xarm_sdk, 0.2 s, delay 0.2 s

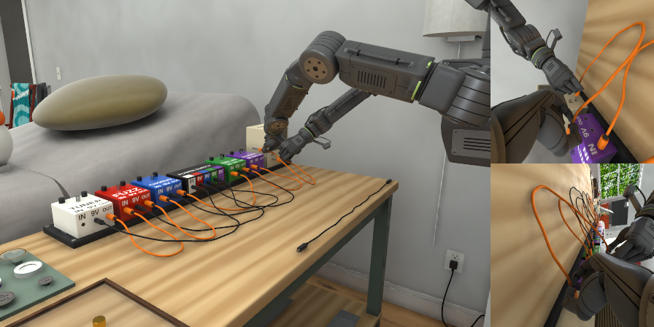R 678 -91 802, 61 0 -79, 0 100 0, 0, tips 14 31 91, 16 46 92, 6 37 56, -8 35 50, -18 34 45. L 684 17 860, 64 0 -76, 0 100 0, 0, tips 15 -31 91, 16 -46 92, 5 -36 56, -8 -34 50, -18 -34 46. Base. Camera -18 1044 1135, 59 -77 -25, -79 -61 -1
right.set_servo_cartesian([677.6, -91.4, 801.7, -180.0, 37.8, -179.9])
right.set_gripper_position(0)
right.move_thumb(14.2, 30.6, 91.0)
right.move_index(15.5, 45.6, 92.3)
right.move_middle(5.7, 37.4, 56.4)
right.move_ring(-8.0, 34.7, 49.9)
right.move_little(-17.6, 34.1, 45.4)
left.set_servo_cartesian([683.6, 17.2, 859.8, 180.0, 40.1, -179.9])
left.set_gripper_position(0)
left.move_thumb(14.7, -30.9, 90.6)
left.move_index(15.5, -46.0, 92.0)
left.move_middle(5.4, -36.5, 56.2)
left.move_ring(-8.1, -34.5, 50.4)
left.move_little(-17.7, -34.1, 45.7)
base.move(0.0, 0.0, 0.0)

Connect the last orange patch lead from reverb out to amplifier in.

right.set_servo_cartesian([685.0, -91.4, 801.9, -180.0, 37.8, -179.9])
right.move_thumb(14.4, 33.9, 89.6)
right.move_index(16.3, 42.0, 90.2)
right.move_middle(5.6, 37.4, 56.1)
right.move_ring(-8.0, 34.7, 49.8)
right.move_little(-18.2, 33.9, 44.9)
left.set_servo_cartesian([683.5, 17.1, 859.8, 179.9, 40.1, -179.8])
left.move_thumb(14.9, -34.0, 89.1)
left.move_index(16.1, -42.6, 90.0)
left.move_middle(5.4, -37.0, 55.9)
left.move_ring(-8.2, -34.9, 50.0)
left.move_little(-17.4, -34.1, 45.8)
base.move(-0.1, 0.1, 0.0)
